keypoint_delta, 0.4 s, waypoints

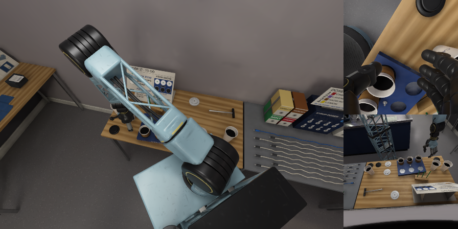R -306 1021 566, -2 100 2, -33 -3 94, 69, tips 0 -47 176, 30 46 178, 0 46 178, -30 46 178. Base. Camera 1176, 0 84 54, 100 0 0

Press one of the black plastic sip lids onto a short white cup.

R368520522502501498499500507t500498500i500500500m500500500r500500500 B500500500
